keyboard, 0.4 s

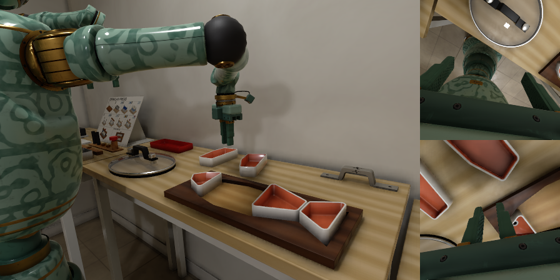R 46 188 784, -1 100 0, 48 0 -88, 22. L -377 -22 875, 0 100 0, 92 0 -39, 110. Base. Camera 309, -2 23 97, 100 7 0

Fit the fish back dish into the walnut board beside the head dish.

R> d45 f29 w55 q25
